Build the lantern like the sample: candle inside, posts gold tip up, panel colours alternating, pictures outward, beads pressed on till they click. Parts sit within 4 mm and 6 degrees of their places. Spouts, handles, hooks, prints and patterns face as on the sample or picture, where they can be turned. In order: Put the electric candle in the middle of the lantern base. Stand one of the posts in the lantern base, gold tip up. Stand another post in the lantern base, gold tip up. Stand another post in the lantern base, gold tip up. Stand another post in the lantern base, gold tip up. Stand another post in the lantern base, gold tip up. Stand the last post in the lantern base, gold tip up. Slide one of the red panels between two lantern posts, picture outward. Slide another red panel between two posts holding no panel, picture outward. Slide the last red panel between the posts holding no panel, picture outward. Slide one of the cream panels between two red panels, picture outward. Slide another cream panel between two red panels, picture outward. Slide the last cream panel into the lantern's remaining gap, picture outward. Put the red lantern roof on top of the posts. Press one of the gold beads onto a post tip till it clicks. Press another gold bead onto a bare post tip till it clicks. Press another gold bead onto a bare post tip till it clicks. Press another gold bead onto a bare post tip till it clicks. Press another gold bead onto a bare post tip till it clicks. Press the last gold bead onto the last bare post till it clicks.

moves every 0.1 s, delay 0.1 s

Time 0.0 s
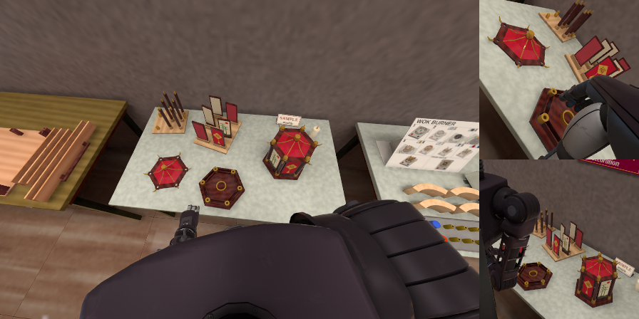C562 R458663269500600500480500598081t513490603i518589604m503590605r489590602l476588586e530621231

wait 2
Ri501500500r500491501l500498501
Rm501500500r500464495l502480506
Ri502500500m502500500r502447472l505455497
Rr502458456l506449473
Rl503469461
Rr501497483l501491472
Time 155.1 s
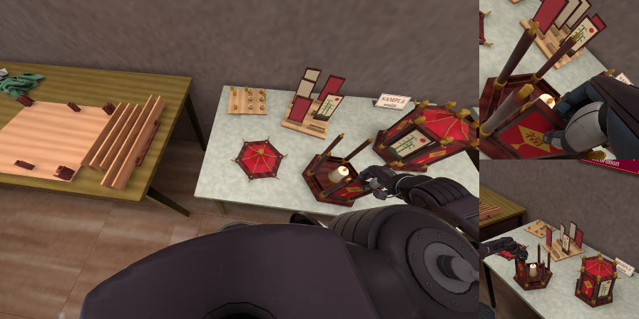C562 R607623294500600496515504599006t513529605i520548605m506547605r491535549l482535545e611554211

R499505501
R499505501
R499504501
R499504500
hold
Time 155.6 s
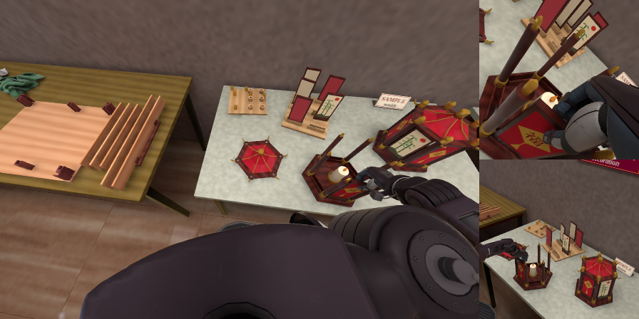C562 R607626294500600496515504599006t513529605i520548605m506547605r491535549l482535545e611555211

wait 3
Rt500504499i500499500m500498499
Rt499500500i500500501m500499500
Rt500498500i500502500m500502500
Rt500496500i500504500m500504500
Rt500490499i500510499m500512499r500500501l500500501
Rt500488499i500512500m500514500r500500503
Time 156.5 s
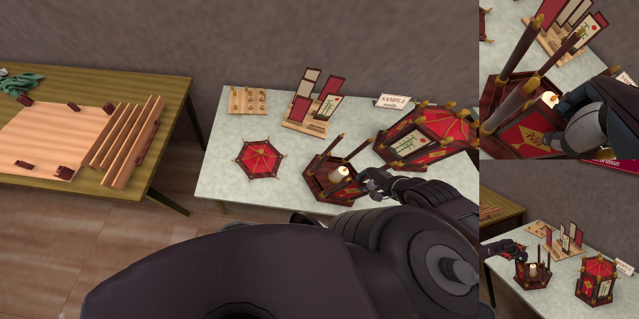C562 R607627294500600496515504599010t513527605i520550606m506549605r491535549l482535545e611555211

R498500501t500491500l501498503
Rt500496500i500505500r500500503l501498503
Rl500499503
Rr500500502
hold
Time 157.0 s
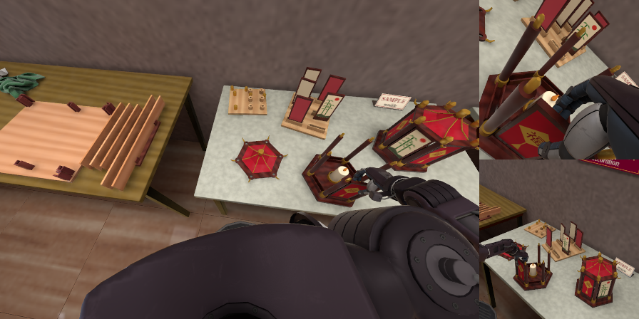C562 R606627294500600496515504599034t512516605i520562605m506563605r491535553l482533548e611556211

R499499501l500500501
Rr500499501
R499498501
R499495501
R499489500
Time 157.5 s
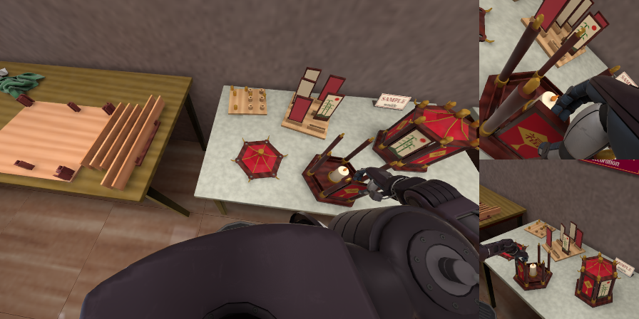C562 R607626294500600496515504599034t512516605i520562605m506563605r491534555l482533550e611555211

R498481500
R498473501
R498465505500501500500e500484498
R496458512500503500500e503485503
R492463526501503500500e509493518
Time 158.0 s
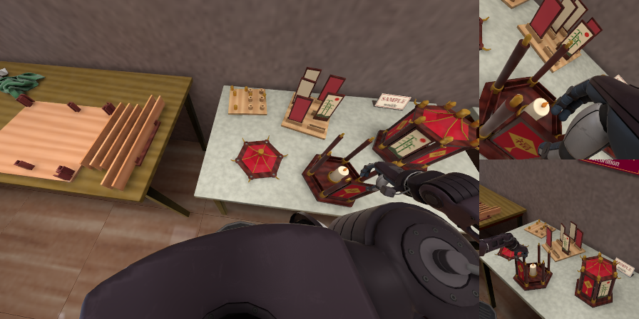C562 R606615294500600496516504599034t512516605i520562605m506563605r491534555l482533550e611549210

R487481543501503500500e518504540
R485496555500504500500e521511559
R484503559500504500500e518511565
R484503558501504499500
R483503557501504499500
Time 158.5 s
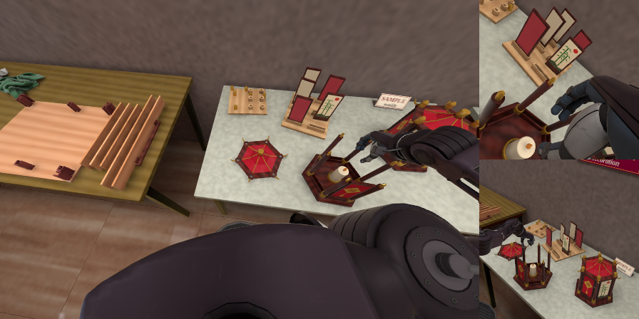C562 R601607315499600496522504597034t512516605i520562605m506563605r491534555l482533550e619550231

R483503557501504499500
R483504557501504500500
R484504557501504500500
R484504557501504500500
R484503557502503499500
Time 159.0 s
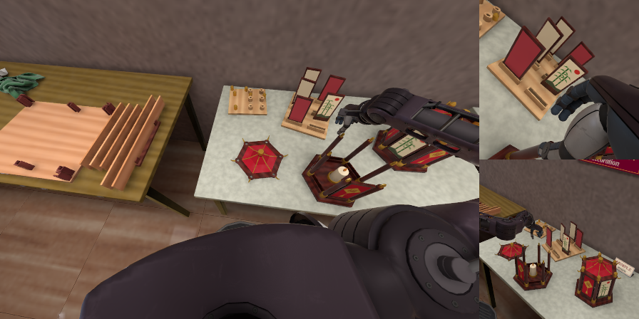C562 R593609344499600497529503596034t512516605i520562605m506563605r491534555l482533550e618548265

R483503557502503499500e476495556
R484504556501504499500e472495553
R485503556501504499500e466497551
R485503554501504500500
R486503551502503500500
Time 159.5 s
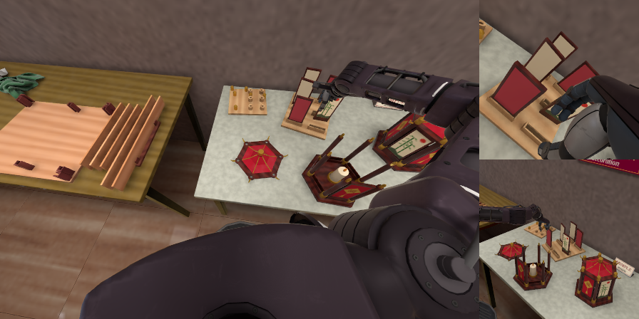C562 R586611374500600498535502594034t512516605i520562605m506563605r491534555l482533550e605546293

R488505543502503500500
R491507533
R494508522501502499500
R497509512
R499508505
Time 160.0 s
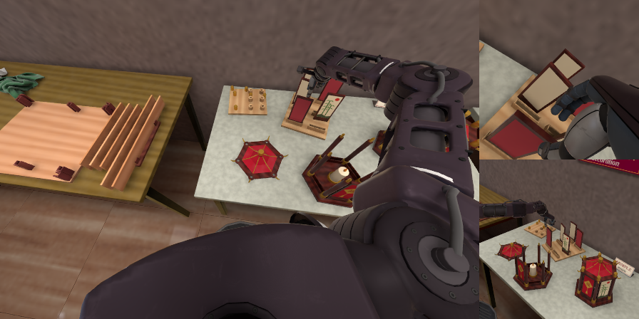C562 R580614394499600500540501592034t512516605i520562605m506563605r491534555l482533550e588550309

R500506501
R500503499
hold
hold
hold
hold
